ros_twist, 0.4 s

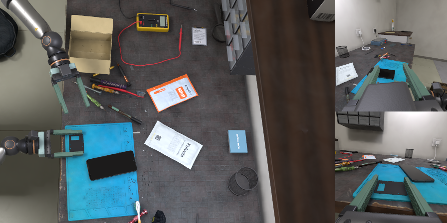R 613 -157 13, 100 7 -5, 7 -100 0, 67. L 605 -92 185, 36 -91 -20, -92 -38 10, 61. Camera 652 -666 1574, 16 37 -91, 99 -5 16

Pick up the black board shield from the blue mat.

right_twist: {linear: {x: -0.003, y: -0.002, z: 0.000}, angular: {x: 0.00, y: 0.00, z: 0.00}}
right_gripper: {position: 0.063}
left_twist: {linear: {x: 0.000, y: 0.000, z: 0.000}, angular: {x: 0.00, y: 0.00, z: 0.00}}
left_gripper: {position: 0.061}
